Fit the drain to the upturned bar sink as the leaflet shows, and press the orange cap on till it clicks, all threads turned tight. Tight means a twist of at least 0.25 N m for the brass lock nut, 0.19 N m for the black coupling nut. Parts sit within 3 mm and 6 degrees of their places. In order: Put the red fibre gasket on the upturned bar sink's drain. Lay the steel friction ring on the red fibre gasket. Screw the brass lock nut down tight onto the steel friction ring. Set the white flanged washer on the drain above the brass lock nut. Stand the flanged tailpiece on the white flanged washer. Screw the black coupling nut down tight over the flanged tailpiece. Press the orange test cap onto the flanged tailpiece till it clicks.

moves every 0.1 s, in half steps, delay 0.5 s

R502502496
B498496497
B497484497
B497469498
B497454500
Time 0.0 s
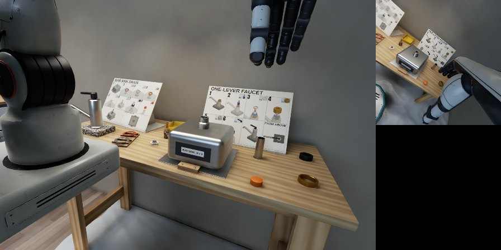C517 R534491347501600500538500592136t521484675i530648677m506649678r482650673l460647646e433422350

B499446500
B499446500
B496451496
B494461502
B495479505
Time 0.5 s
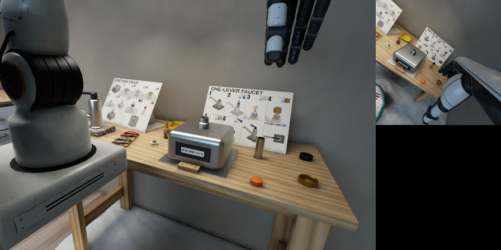C517 R542491344502600499539500592136t521484675i530648677m506649678r482650673l460647646e438422348

hold
hold
hold
hold
hold
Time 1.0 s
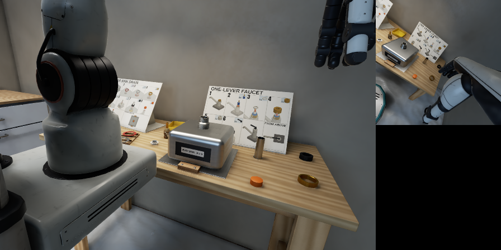C517 R563491334501600500539500592136t521484675i530649677m506649678r482650673l460647646e464422338

hold
hold
hold
hold
R501504494
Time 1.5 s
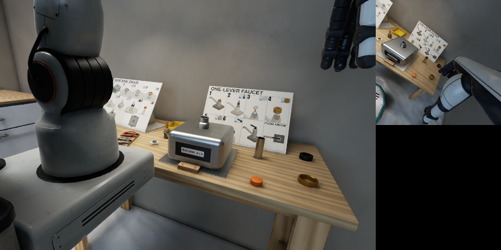C517 R565492333500600500539500592136t521484675i530649677m506649678r482650673l460647646e469423334

Ri499500500m500495500r500499500
Ri496500500m500466496r500478502l501493503
Ri494500500m501430471r500439488l503462509
Ri494500499m502430444r503415448l509420487
Ri496500500m503458441r503438427l509420448
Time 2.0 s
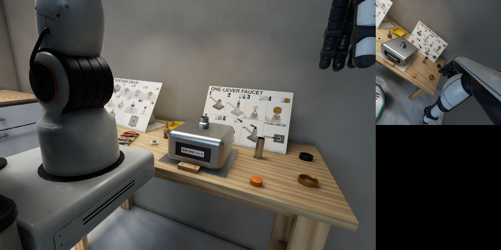C517 R564492334501600500539500592136t521484675i530649677m506649678r482650673l460647646e468423335

Rm502485466l505457436
Ri499503499m501496489r501498479
Rm500498493r501500496l500504487
Rr501500497l501502495
R504498500t500504501i500496501r500501494l501500496
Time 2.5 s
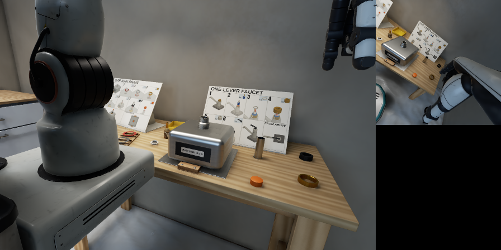C517 R564492333501600499539500592102t521484675i523645677m507570632r484565636l467577644e468423335

R503492508500502500500t500510502i500490502
R498490521500504500500t500513501i500489501
R492496543500506500500t500512500i500488500
R484504566500510500500t500510500i500488500
R478512587500514500500t500511500i500487500
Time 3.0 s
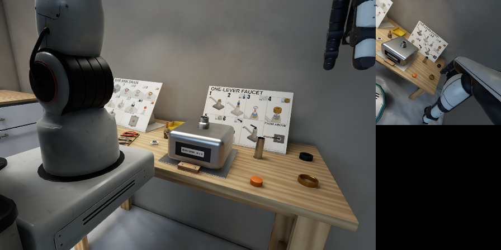C517 R564492334501600500539500592099t521484675i522648676m509562606r486556598l470556587e468423335

R473518601500516500500t500512500i500488500
R468524607503518499500t500510500i500495500
R464526610503518499500t500503500i500497500
R461528608501518498500t500502500
R456530608502520496500t500504500i500493500m500500498r500500499l500500499
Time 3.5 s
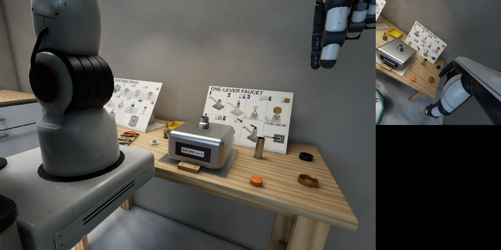C517 R561492346501600499545501589071t522503677i522628678m509562606r486557594l470555585e462422339

R453532606504520497500t500499500i500499500m500500499r500501500l500501500
R453534602503520499500t499500500r500501500
R454536595501520498500t500499500m500500501r500500501
R453536588502516496500
R454532577500514496500l500499500
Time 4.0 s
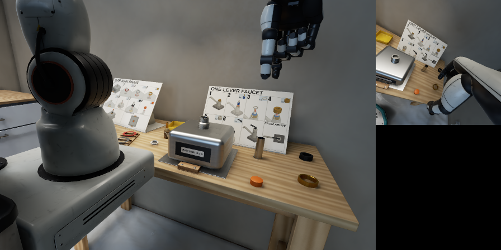C517 R551499376500600498559502580055t522514677i522618678m509562606r486557594l470555585e443421344

R456530569500512496500
R456530565502512496500r500500499
R454532564503514499500
R452532563504514500500
R449532564504516502500
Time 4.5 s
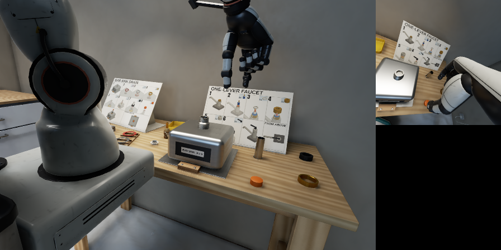C517 R538508404500600498573501568054t522514677i522618678m509562605r486557594l470556585e430423337

R445532564504516502500
R442534565504516502500
R431538568502518501500
R422542573502522501500
R418544573502522501500
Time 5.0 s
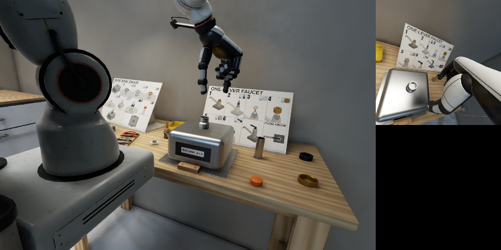C517 R524516423502600498582499557054t522514677i522618678m509562606r486557594l469555585e432423329

R414546571502522501500
R413544565504520502500
R409546559503520504500
R407546556501522503500
R403546554501522503500
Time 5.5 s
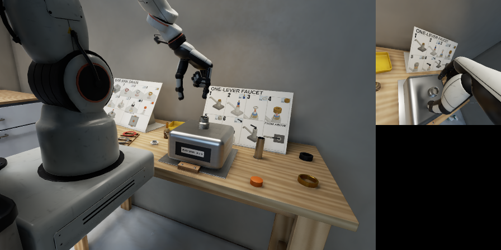C517 R505526444502600499591498540054t522514677i522618678m509562606r486557594l469555585e443422331

R401546548501520503500
R397546544500520504500
R394546540500522504500
R394546536500522504500
R397546530500520504500
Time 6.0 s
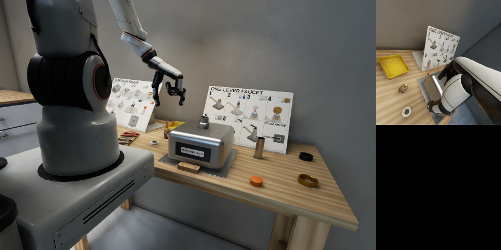C517 R479538462504600500598496521054t522514677i522618678m509562606r486557594l469555585e449421353

R404542525501518503500
R419534517501514503500
R436528510500512504500
R459518506499508506500
R479512503500504504500
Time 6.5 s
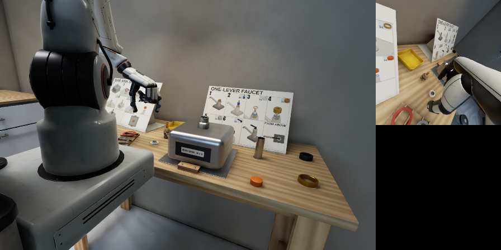C517 R450549475504600500600496500054t522514677i522618678m509562606r486557594l469555585e441428377

R494506499
hold
hold
hold
R503506499
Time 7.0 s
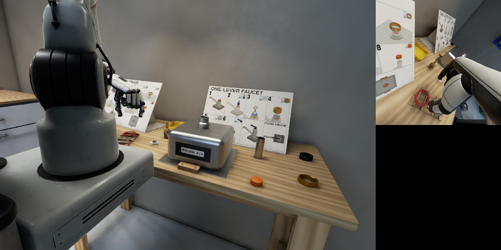C517 R431556479503600500599497489054t522514677i522618678m509562606r486557594l469555585e431436390

R499518502
R497536505
R497550505
R499566502
R500574500
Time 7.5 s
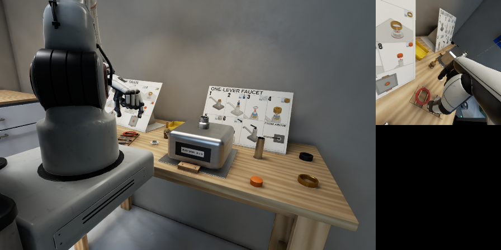C517 R430557479502600500599498489054t522514677i522618678m509562606r486557594l469555585e431436390

R501566498
R502550496
R505534496
R504522497
hold
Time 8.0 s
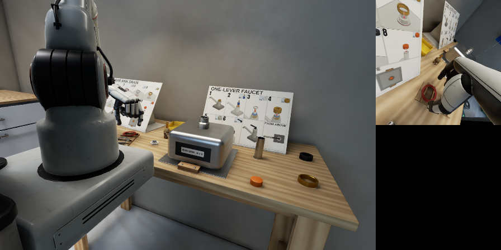C517 R429570481503600499599497489054t522514677i522618678m509562606r486557594l469555585e428441397

hold
hold
hold
R504502497
R505504496
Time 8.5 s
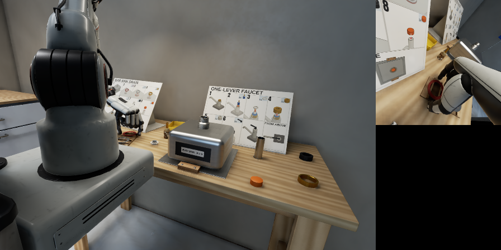C517 R429581481502600500599498489054t522514677i522618678m509562606r486557594l469555585e426447402

R504506493
R503508495
R504508497
R504508497
R503500495
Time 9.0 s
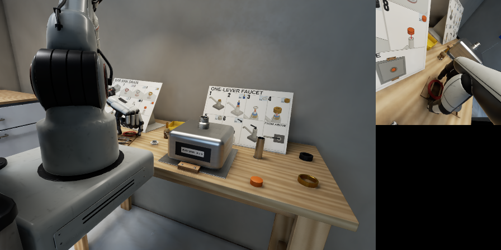C517 R429582481502600500599498489054t522514677i522618678m509562606r486557594l469555585e426447402

hold
hold
hold
hold
hold
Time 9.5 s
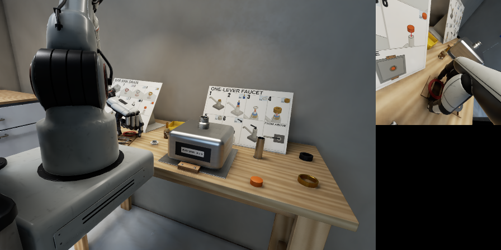C517 R429583481502600500599499489054t521515677i522618678m509562606r486557594l469555585e426447403

R504498497t499501500
R505496498
hold
R504496497
hold
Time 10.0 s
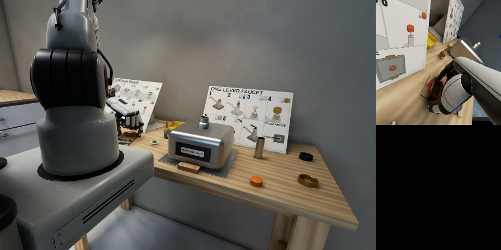C517 R429583481502600500599498489054t522514677i522618678m509562606r486557594l469555585e426447403

R502500496500500500500
hold
hold
hold
R505500496
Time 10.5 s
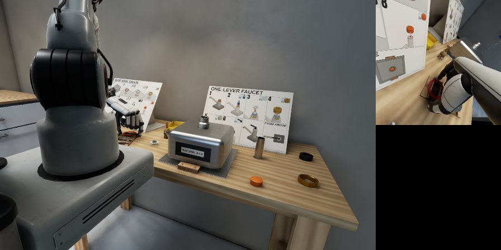C517 R429582481502600500599498489053t521515677i522618678m509562606r486557594l469555585e426447402

hold
hold
hold
Rt500504500i499495500
hold
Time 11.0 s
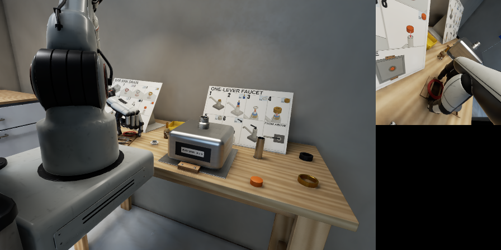C517 R429582481502600500599498489053t521515677i522618678m509562606r486557594l469555585e426447403

Rt501504500i500495500
Rt500499500i500495500
Ri500495500
Ri500499500
Rt500505500i500497500m500500499r500500499l501501499
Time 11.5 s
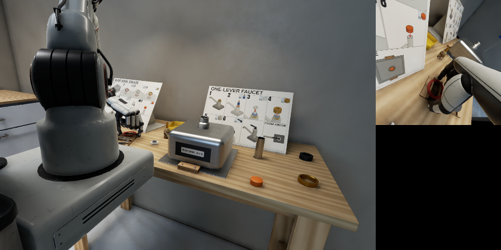C517 R429582481502600500599498489050t521517677i521615678m509562606r486557594l469555585e426447402

Rt501508499i501494499m500499495r500500496l501501496
R504498497t501508499r500500496
R504496497t501507499i501494499m500500495r500500496l501501496
R504492497t500506500i500495500m501500495r500500496l501501497
R504482497r500500496l500501497
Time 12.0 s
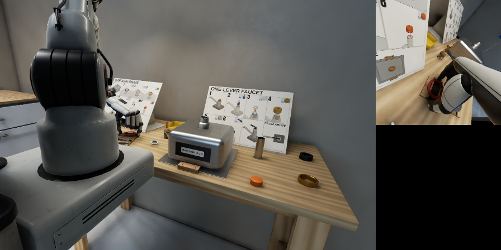C517 R429582481502600500599498489048t521517677i521610678m509562605r486557594l469555585e426447402

R504468497i500494500m500500496r500501496l500501497
R504450497t500507499i501493499m500501496r500501496l500501497
R513432493l500501497
R528422485m500501497r499502498
R551420474
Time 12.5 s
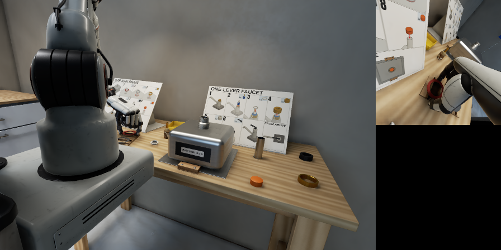C517 R429581481502600500599498489040t522523676i521606678m509561597r486557587l470557579e426447402

R573422463500498500500
R591426454
R599434452498498499500
R601442451
R605446448499498497500
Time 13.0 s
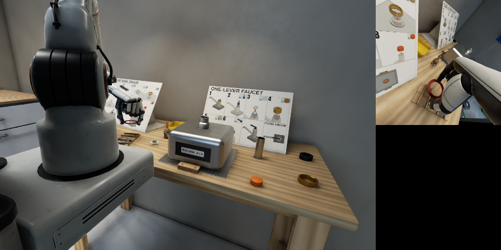C517 R433564479502600500599498489040t521523676i522606678m509562592r486559582l469558574e430439394

R608450447
R609452445
R609456445499498497500
R611458445
R613460445
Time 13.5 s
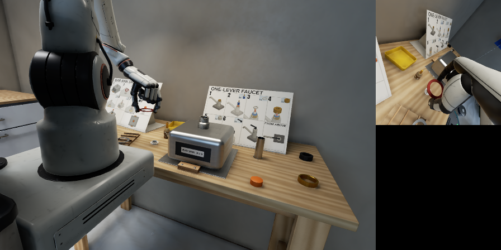C517 R457546466501600500600499491040t521523676i522606678m509563591r486559582l469559574e443426374

R613460445497500496500
R610464446497498496500
R606468446499498497500
R594476452
R578482461499500497500
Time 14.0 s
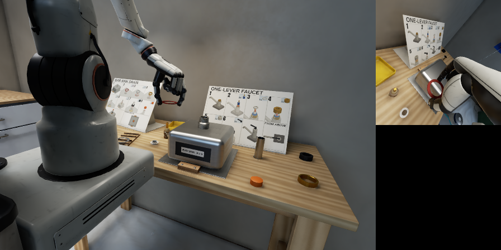C517 R486533452501600501600499493040t521523676i522606678m509563591r486559582l469559574e449421353

R558488474
R539494482
R522498489
hold
hold
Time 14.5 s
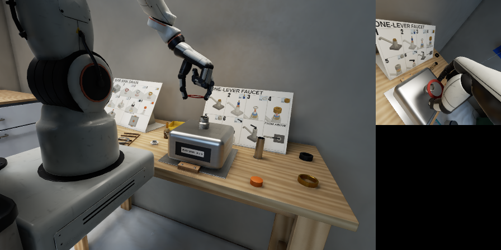C517 R512524438501600501600499495040t521523676i522606678m509563591r486559582l469559574e448421340

hold
hold
hold
R506504496
R506506496
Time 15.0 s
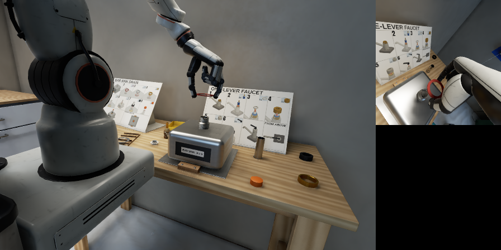C517 R519522435502600500600498495040t521523676i522606678m509563591r486559582l469559574e447421339

hold
hold
hold
R505510498
R506522501
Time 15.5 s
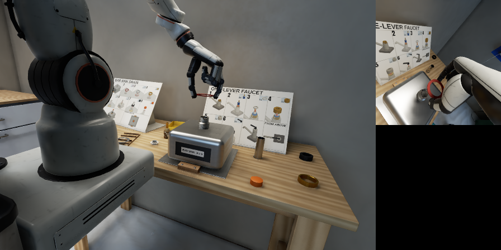C517 R519523435503600500600497495040t521523676i522606678m509563591r486559582l469559574e447421340

R508542502
R508558502t501507500m500501500r500501499
R506568501
R504570497
R504560497
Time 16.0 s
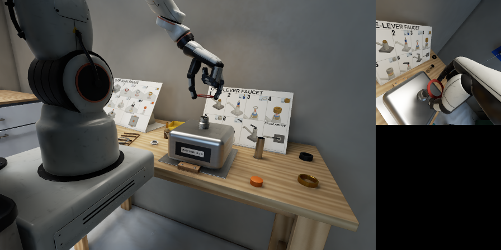C517 R519524435503600500600497495040t521523676i522606678m509563591r486559582l469559574e447421340

R502550496
R503544495
R505540496
R505534496
R502526496
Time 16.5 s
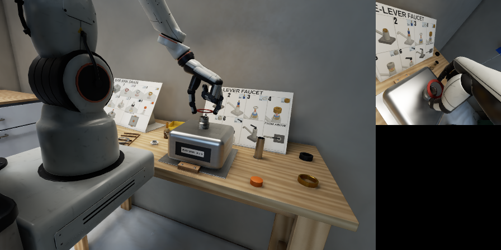C517 R520540436502600499600498495041t522523677i522606678m509563591r486560582l469558574e451421349

R504514497
hold
hold
hold
hold
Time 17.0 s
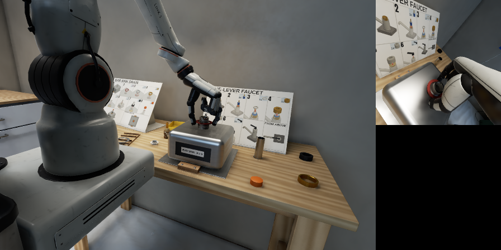C517 R520550436502600500600498495040t522523677i522606678m509563591r486560582l469558574e455422355

hold
R504500497
hold
hold
hold
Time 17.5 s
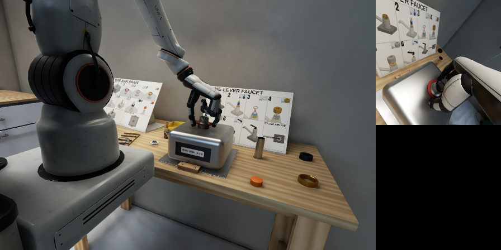C517 R520551436503600500600497495040t522523677i522606678m509563591r486560582l469558574e455422356

Rt500503500i500496500
Rt501500500i500500501
Rt500499500i500501500
Rt500498500i500502500
Rt500498500i500502499
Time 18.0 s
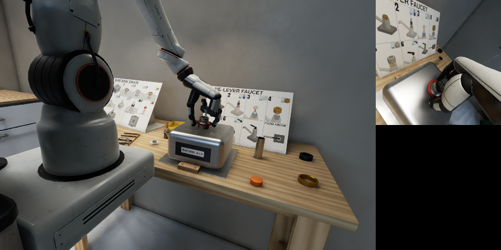C517 R520551436503600500600497495040t522523677i522606678m509563591r486560582l469558574e455422356

Rt500497500i500503500
Rt500493500i500508500m500499505r500498503l501498503
Ri500508500m500499508r500496505l501497504
Ri500506500m500500509r500498509l501497505
Rt500499500m500499508l501498504
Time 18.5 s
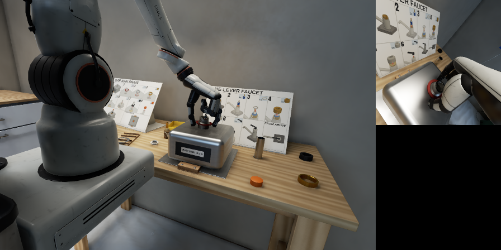C517 R520551436503600500600497495043t522521677i522608678m509563591r486560582l469558574e455422356

Rr500501505l500500502
Rm500500503r500500503l500500503
hold
Rl501500502
Rr500500501l500501502
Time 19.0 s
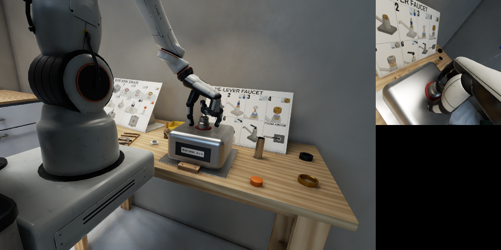C517 R520551436503600500600497495054t522514677i521617678m509563601r486557589l470555579e455422356

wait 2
R504492497t500501500i500499500
R504480497t500505500i500495500m500500498r500500498l501500498
R504458497t500502500i500498500m500500501r499500500l501500500
R503440499t500502500i500497500m500500501r499500500
R493426501i500501500r500500501l500500501
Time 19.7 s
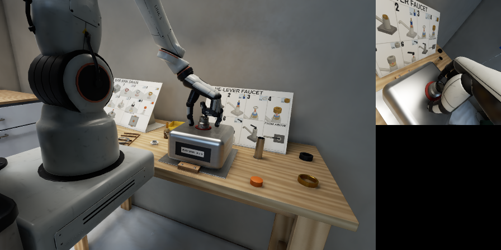C517 R520551436503600500600497495054t522514677i521617678m509562605r486557594l469555584e455422356

R479422503
R455434509
R430454514i500501500
R408482518499502502500
R392502521
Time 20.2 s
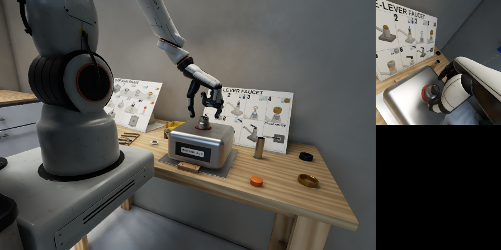C517 R519540437503600500600497495050t522517677i521614678m509562605r485557594l470556584e452421351

R385520522498502504500
R388530521498502504500
R390538522
R391544521500500504500
R392548521500502504500
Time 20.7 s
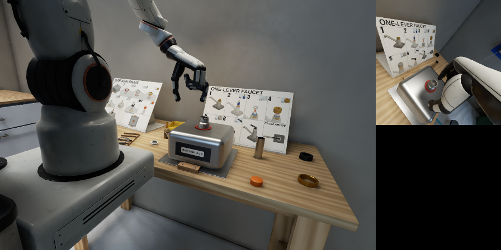C517 R501527441504600501600496494050t522518677i521615678m509562605r486557594l470555584e448421341

R392550521
R393552520500502504500
R396554519
R401556519
R406554517500500504500
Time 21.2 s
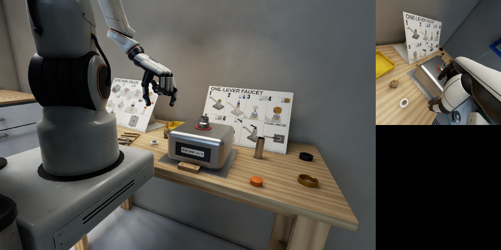C517 R470536448504600500600496492050t522518677i521615678m509562605r486557594l470555584e448421349

R422546512
R439538509501502503500
R459526506
R477516502
R492508498
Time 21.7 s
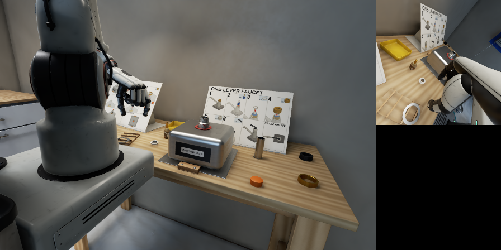C517 R441550455504600499599496490050t522518677i521615678m509562605r486557594l470555584e440424367

hold
hold
hold
R503508499
R503520499
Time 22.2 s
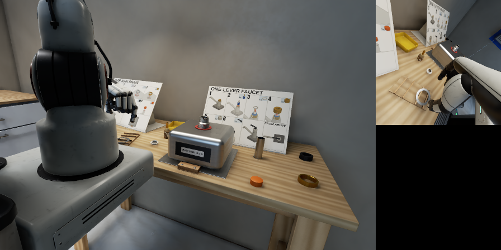C517 R428557458503600499599497488050t522518677i521615678m509562605r486557594l470555584e433429377

R500538500
R500552500
R501566498
R501574498
R504568497
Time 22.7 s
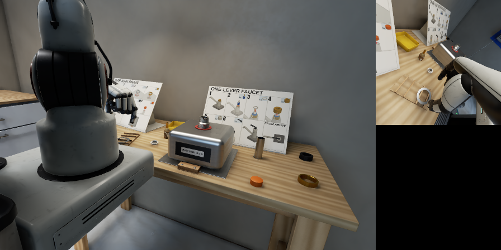C517 R428559458502600499599497489050t522518677i521615678m509562605r486557594l470555584e433429378

R504550497
R504532497
R502520496
R502510496
hold
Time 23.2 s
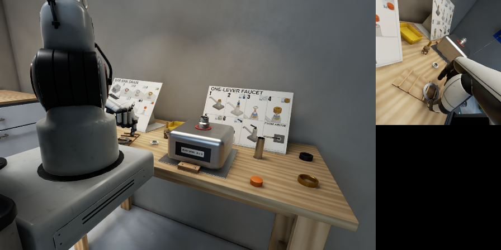C517 R427576458503600499599497488050t522518677i521615678m509562605r486557594l470555584e428435387

hold
hold
hold
hold
R503498499
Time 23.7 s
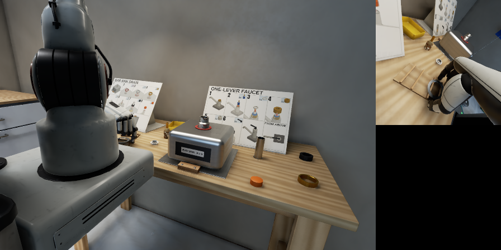C517 R427582458503600499599497489050t522517677i521615678m509562605r486557594l470555584e426439392

hold
hold
hold
Rt500505500i500495500
hold
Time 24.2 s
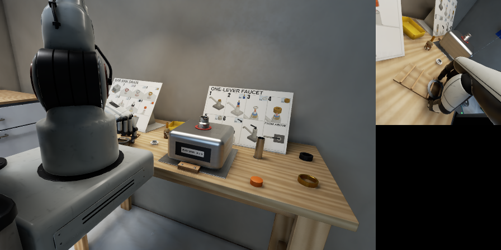C517 R427582458502600499599498489050t522517677i521615678m509562605r486557594l470555584e426438392

Rt499500500i500495500
Rt500498500i500495500
Ri500495500
Ri500495500
Ri500495500
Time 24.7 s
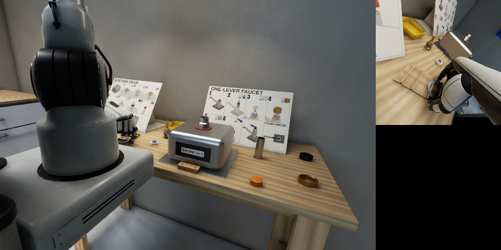C517 R427582459502600499599498489047t522519677i521613678m509562605r486557594l470555584e426438392

Ri500495500
Rt500502500i500499500
Rt500507499i500496499m500500498r500500498l501500499
Rt500509499i501494499m500499495r500500496l501500496
Rt500507499r500500496
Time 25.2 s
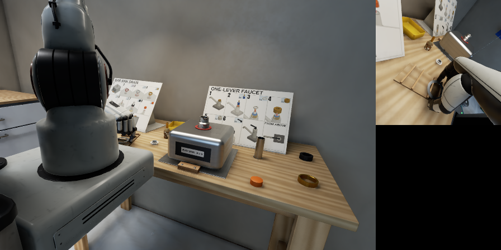C517 R427582459503600499599497489044t522519677i521606678m509562605r486557594l470555584e426438392

Ri501493499m500500495r500500496l501501496
Rt500506500m500500495r500500496l501501496
Rm500500496r500501496
Rm500500496r500501496l500501497
hold
